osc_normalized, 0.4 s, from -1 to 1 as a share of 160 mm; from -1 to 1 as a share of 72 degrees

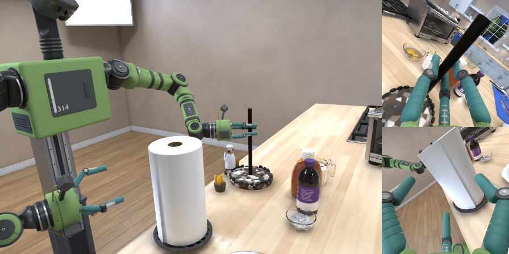R 425 -105 224, 27 96 0, 96 -27 1, 102. L 518 496 225, 85 53 0, 26 -42 87, 24. Camera 960 -456 545, -60 75 -28, 79 60 -7

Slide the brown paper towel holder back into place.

[0.000, 0.000, 0.000, 0.000, 0.000, 0.000, -1.00, 0.021, 0.215, 0.002, -0.001, 0.000, 0.060, 0.85]
